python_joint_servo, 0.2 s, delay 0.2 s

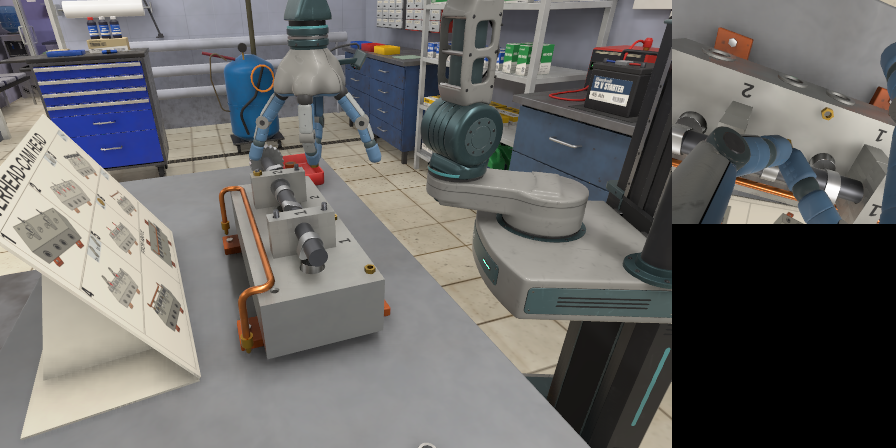R joints 18 -47 -6 104 -1 82 -58, 477 91 199, 0 0 -100, 5 100 0, 0, tips 0 -6 156, 98 0 155, 0 7 157, -97 0 156. Torso joints 546. Base. Camera 386 738 413, 8 -88 -47, -100 -8 -3
arm.servo_j([0.322, -0.817, -0.112, 1.813, -0.020, 1.438, -1.005])
arm.gripper.move(0.000)
arm.move_thumb(0.000, -0.006, 0.156)
arm.move_index(0.098, 0.000, 0.155)
arm.move_middle(0.000, 0.007, 0.157)
arm.move_ring(-0.097, 0.000, 0.156)
torso.move(0.546)
base.move(0.000, 0.000, 0.000)

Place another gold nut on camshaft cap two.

arm.servo_j([0.450, -0.896, -0.013, 1.708, -0.017, 1.442, -1.999])
arm.move_thumb(0.000, 0.026, 0.131)
arm.move_middle(0.000, -0.038, 0.113)
